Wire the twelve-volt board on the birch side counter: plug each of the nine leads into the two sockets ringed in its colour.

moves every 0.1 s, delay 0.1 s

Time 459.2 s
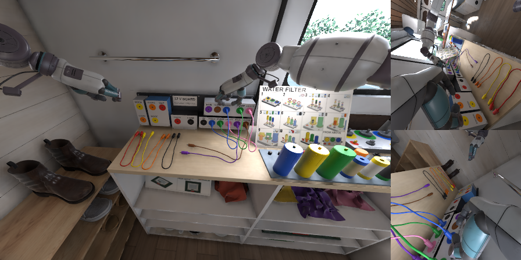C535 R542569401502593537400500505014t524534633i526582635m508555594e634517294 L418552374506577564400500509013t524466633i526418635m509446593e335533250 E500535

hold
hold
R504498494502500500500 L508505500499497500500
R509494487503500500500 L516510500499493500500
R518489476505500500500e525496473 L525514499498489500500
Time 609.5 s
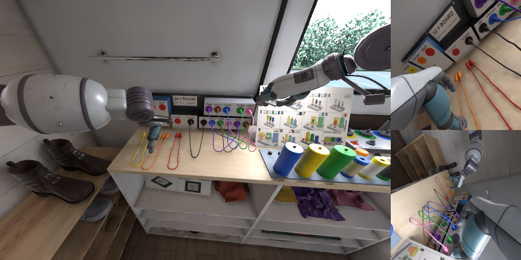C535 R571550361506577564400500509014t524534633i526582636m509554593e667527245 L450602369480597487502487401050t523490653i522394654m508446593e362525292 E500535

L474499534497496500500t498500500
L478500528497497500500
L483500521e503500503
L488499515499499500500e502498502
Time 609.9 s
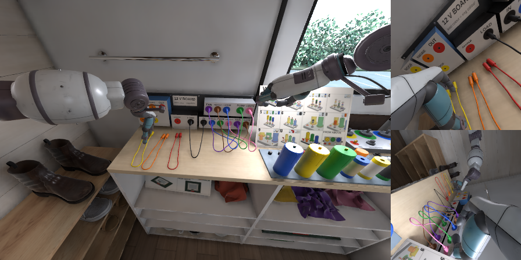C535 R571550361506577564400501509014t524534633i526582636m509554593e667527245 L440602381481596481506482402050t521490653i522394654m508446593e363526293 E500535

L492499511500499500500e503497502
L493500509500499500500e502500502
hold
hold
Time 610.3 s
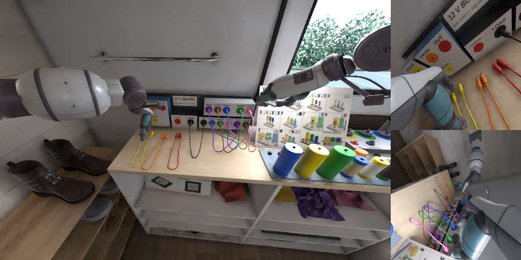C535 R571550361506577564400500509014t524534633i526582636m509554593e667528245 L436602387482596480508481402050t521490653i522394654m508446593e364526294 E500535

hold
hold
L500500500
hold
hold
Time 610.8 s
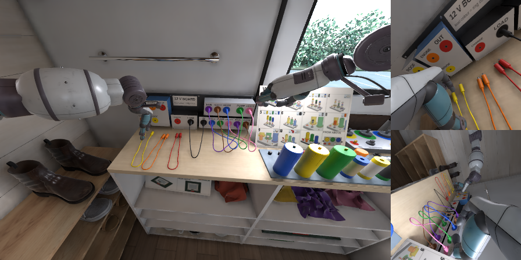C535 R571550361506577564400500509014t524534633i526582636m509554593e667527245 L436602387482596480508481402050t521490653i522394654m508446593e364526293 E500535

L500504500
L500509499500500501500
L499512499
L500512499
L500511499499499500500
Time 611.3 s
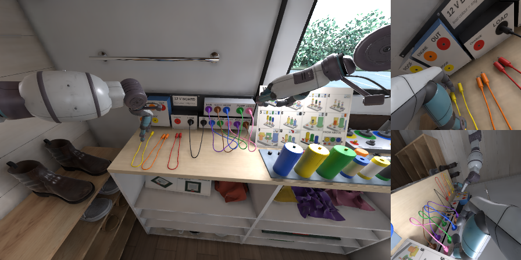C535 R571550361506577564400500509014t524534633i526582636m509554593e667527245 L436605386481596480508481402050t521490653i522394654m508446593e364527294 E500535

L501509499
L505505499
L510501499
L514501498
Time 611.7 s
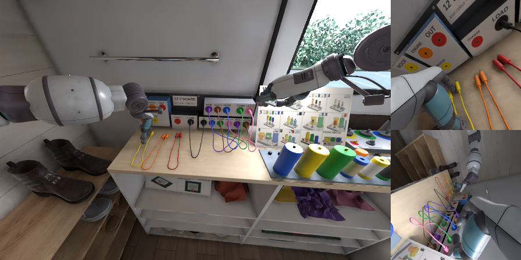C535 R571550361506577564400500509014t524534633i526582636m509554593e667527245 L437608386481596479509481402050t521490653i521394654m508446593e365528295 E500535

L515501498e508495507
L515499498i500500501e507495506
L513495499
L507489500
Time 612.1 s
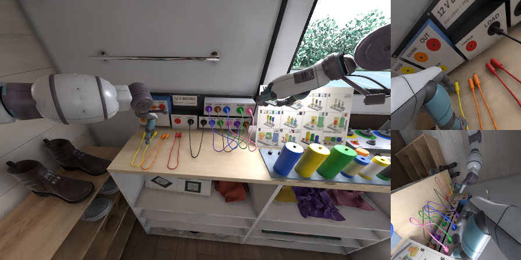C535 R571550361506577564400500509014t524534633i526582636m509554593e667527245 L443607385481596479509481402050t521490653i521393655m508446593e368526298 E500535

L501485500500500500500
L498486500
L498490500i500500499
hold
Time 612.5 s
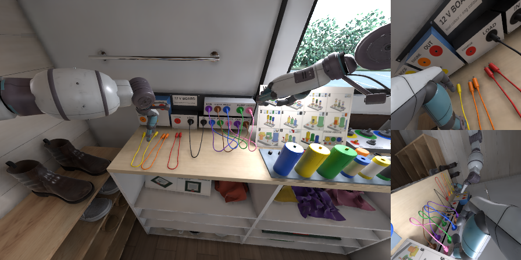C535 R571550361506577564400500509014t524534633i526582636m509554593e667527245 L444603385481596479509481402050t521490653i521394655m508446593e368525297 E500535

hold
hold
hold
L493499500
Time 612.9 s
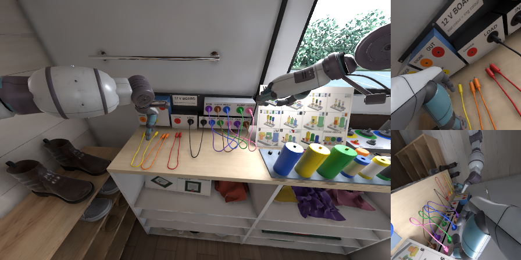C535 R571550361506577564400500509014t524534633i526582636m509554593e667527245 L444601385481596479509481402050t521490653i522394654m508446593e368525297 E500535

L485499499
L478500499e488498488
L475501498
L473500499
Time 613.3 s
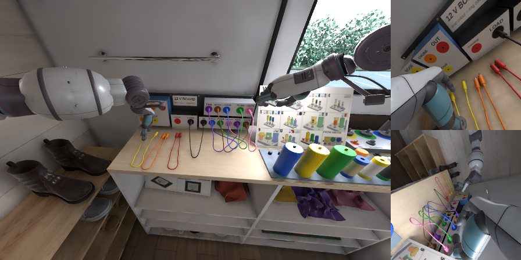C535 R571551361506577564400500509014t524534633i526582636m509554593e667528245 L437602385481596479509481402050t521490653i522394654m508446593e365526295 E500535

L474502498
L478503499
L483507499
L489511499
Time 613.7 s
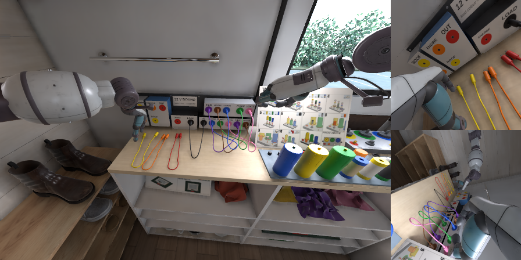C535 R571551361506577564400500509014t524534633i526582636m509554593e667527245 L428603384481596479509481402050t521490653i522394654m508446593e359527289 E500535

L496512500
L500512500e501502502
Re500503500 L502510500e503499502
L507506499e503499503
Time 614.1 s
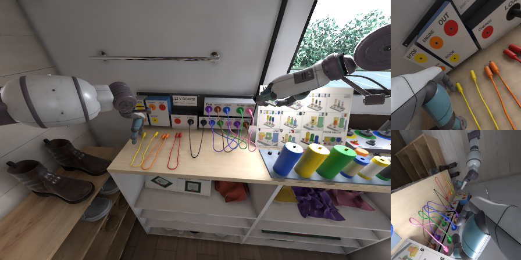C535 R571550360506577564400501509014t524534633i526582636m509554593e667527245 L426607384481596479509481402050t521490653i521394654m508446593e358527288 E500535

L513501497e505499505
L517502495e507501508
L518500496e507501508
L514493498e505497505
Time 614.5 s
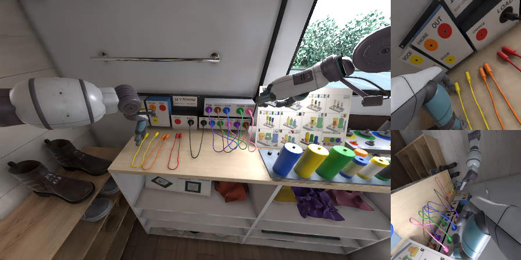C535 R571550361506577564400501509014t524534633i526582636m509554593e667527245 L432608383481596480509481402050t521490653i521394654m508446593e361528291 E500535

L507485499500501500500i501500501e502493501
L501482500e500493499
L498486499e499496498
Le500495499
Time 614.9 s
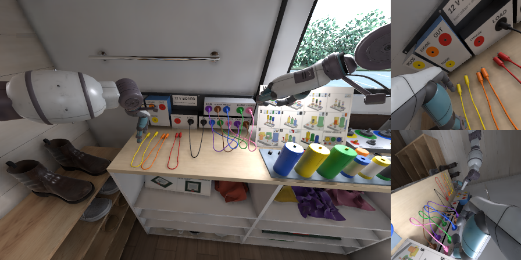C535 R571549361506577564400500509014t524534633i526582636m509554593e667527245 L433602382480596480508481402050t521490653i522393655m508446593e361525291 E500535

L500497501
hold
hold
hold
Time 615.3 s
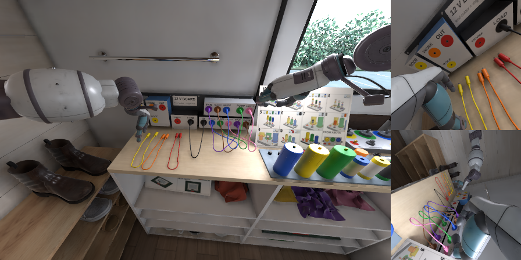C535 R571550361506577564400500509014t524534633i526582636m509554593e667527245 L433602383480596480508481402050t521490653i522394655m508446593e361525290 E500535

hold
L502500502500504501500t500498500i500502500
L504500504501508501500t501495495i500505495
L506501505501511502500t502491488i501508489
L507501506501513502500t502490483i502509485
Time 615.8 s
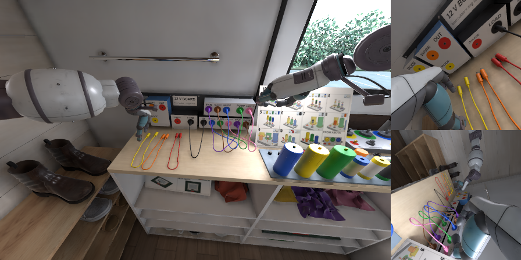C535 R571550361506577564400500509014t524534633i526582636m509554593e667527245 L434602384478596482501482402044t522486651i522398652m508446593e361525291 E500535

L508502507502515502500i502508485
L509502508503517503500t501494491i502509491
L509502508503518503500t501492496i502509496
L510502508503519502500t500490497i501509499
